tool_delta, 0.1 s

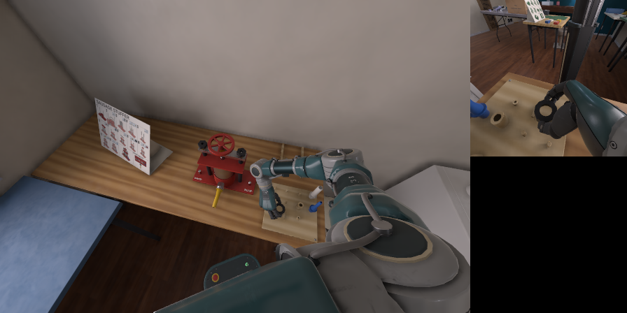R 201 787 238, 54 84 -10, -23 4 -97, 44, tips 15 17 124, 24 75 125, 6 76 125, -10 40 61, -21 40 55. Base. Camera 838, 0 83 56, 100 0 0

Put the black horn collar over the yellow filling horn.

R491520466513497514485t502529493i499485497m500485496r500500497l500500498 B500500500
